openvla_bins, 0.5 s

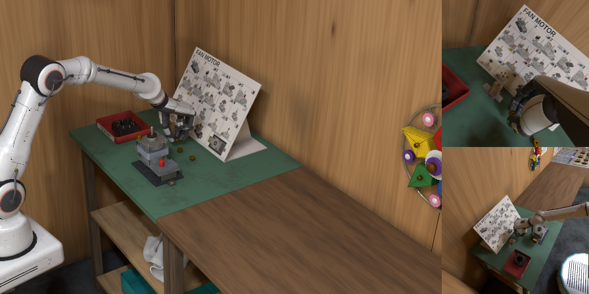R -162 -37 2440, 1 86 52, 72 -37 59, 8, tips 22 51 176, 34 81 178, 9 79 177, -14 58 85, -30 57 76. Camera 1217, 2 -87 -49

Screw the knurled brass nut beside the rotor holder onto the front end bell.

123 84 60 129 109 118 0 128 128 128 128 128 128 128 128 128 128 130 125 127 129 126
